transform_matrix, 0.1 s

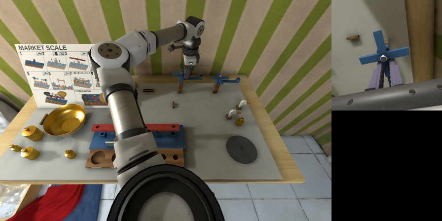R 825 -105 133, 0 1 -100, 100 1 0, 14. Base. Head 0 52. Camera 246 0 586, 61 0 -79, 0 -100 0
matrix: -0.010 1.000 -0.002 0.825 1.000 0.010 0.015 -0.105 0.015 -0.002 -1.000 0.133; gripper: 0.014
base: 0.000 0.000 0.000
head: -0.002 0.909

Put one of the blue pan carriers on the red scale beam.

matrix: -0.009 1.000 0.000 0.825 1.000 0.009 0.016 -0.105 0.016 0.000 -1.000 0.165; gripper: 0.000
head: -0.003 0.909
